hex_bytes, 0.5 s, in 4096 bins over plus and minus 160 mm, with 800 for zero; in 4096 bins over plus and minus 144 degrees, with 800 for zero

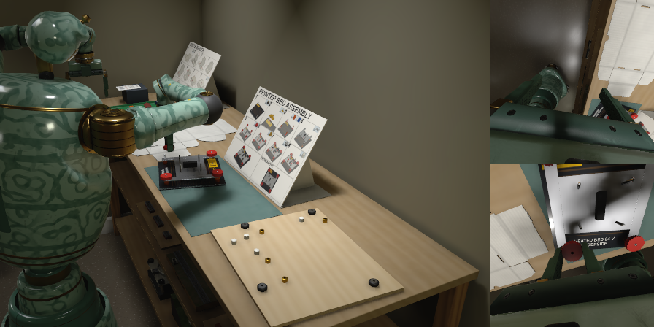R -264 633 1555, 0 100 -1, 33 0 -95, 36. L -561 481 1671, 0 100 0, 94 0 34, 110. Base. Camera 720, 0 41 91, 100 -1 0

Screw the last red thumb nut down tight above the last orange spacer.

7746C88888007FF7BCFF1800800800800800800000800800800
